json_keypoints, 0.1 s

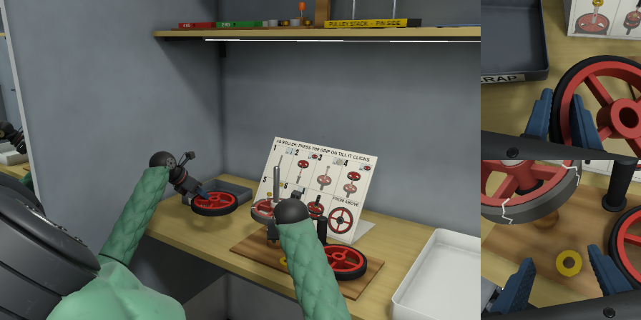R 841 22 103, 55 46 -70, 64 -77 0, 62. L 878 413 116, 70 -14 -70, -20 -98 0, 21. Base. Camera 11 -597 680, 69 66 -31, 69 -72 -2
{"right": {"points": [775.0, -33.2, 186.5, 815.1, 53.4, 103.1, 867.3, -9.6, 102.9]}, "left": {"points": [793.8, 430.0, 199.7, 874.2, 393.2, 116.1, 882.3, 433.5, 116.2]}, "base": [0.0, 0.0, 0.000]}

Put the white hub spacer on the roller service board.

{"right": {"points": [777.4, -13.1, 240.5, 822.7, 68.8, 156.3, 868.5, 8.2, 156.2]}, "left": {"points": [790.8, 427.2, 150.6, 874.5, 404.3, 67.1, 877.5, 424.9, 67.1]}, "base": [0.1, -0.1, 0.000]}
